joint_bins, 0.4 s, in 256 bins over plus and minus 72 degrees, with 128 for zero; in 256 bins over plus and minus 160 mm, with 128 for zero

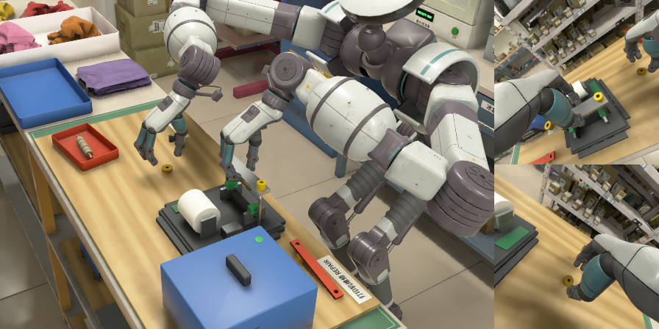R joints 140 46 -99 116 63 -77 77, 751 -113 920, -1 -1 -100, 100 -3 -1, 50, tips 22 23 154, 30 93 155, 6 93 154. L joints 128 51 -71 125 68 -95 69, 671 137 1004, -2 0 -100, -100 1 2, 25, tips 21 -35 156, 31 -81 157, 4 -81 157. Torso joints 276. Base. Camera 1303 1100 1815, -46 -68 -57, -84 54 3

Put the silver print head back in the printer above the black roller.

128 128 128 128 128 128 128 107 128 128 128 128 128 128 128 128 128 126 128 127 129 126 129 129 23 128 128 128 128 128 128 128 128 128 128 128 128 128
